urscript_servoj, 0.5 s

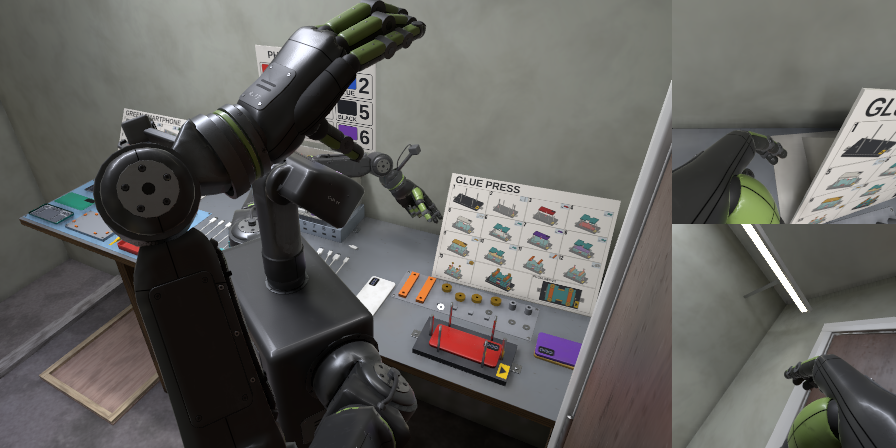R joints 51 140 51 91 -55 73 -140, 56 -197 771, 91 15 -39, 39 4 92, 96, tips 15 -12 123, 21 106 124, 4 106 125, -13 107 122, -28 104 102. L joints 88 63 -95 77 108 -46 68, 600 338 146, 14 -80 -58, -71 -49 50, 89, tips 15 5 124, 24 -98 126, 6 -99 126, -10 -40 66, -22 -39 60. Torso joints 444. Base. Camera -182 -570 920, 38 74 -55, 87 -48 -4
servoj([0.8975, 2.4381, 0.8963, 1.5917, -0.9633, 1.2823, -2.4368]) # right
rq_move(0) # right
set_thumb([0.015, -0.012, 0.123]) # right
set_index([0.021, 0.106, 0.124]) # right
set_middle([0.004, 0.106, 0.125]) # right
set_ring([-0.013, 0.107, 0.122]) # right
set_little([-0.028, 0.104, 0.102]) # right
servoj([1.5424, 1.1068, -1.6603, 1.3369, 1.8839, -0.8075, 1.1813]) # left
rq_move(20) # left
set_thumb([0.015, 0.005, 0.124]) # left
set_index([0.024, -0.098, 0.126]) # left
set_middle([0.006, -0.099, 0.126]) # left
set_ring([-0.010, -0.040, 0.066]) # left
set_little([-0.022, -0.039, 0.060]) # left
set_torso([0.444])
set_base([0.000, 0.000, 0.0000])

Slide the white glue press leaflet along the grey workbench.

servoj([1.5564, 1.0838, -1.7145, 1.3562, 1.8739, -0.7584, 1.2209]) # left
rq_move(50) # left
set_thumb([0.015, -0.002, 0.125]) # left
set_index([0.024, -0.092, 0.126]) # left
set_middle([0.006, -0.093, 0.126]) # left
set_little([-0.021, -0.039, 0.059]) # left
set_base([0.000, 0.000, -0.0001])
